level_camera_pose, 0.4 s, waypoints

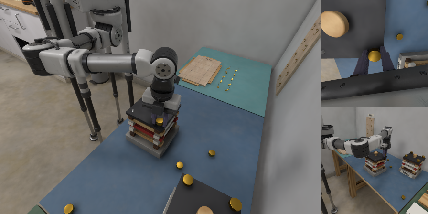R 23 420 369, 0 100 0, 95 0 -31, 26. Base. Camera 613, 4 69 73, 100 -6 0
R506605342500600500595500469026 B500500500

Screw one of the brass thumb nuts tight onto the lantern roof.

R506605342500600500533500406019
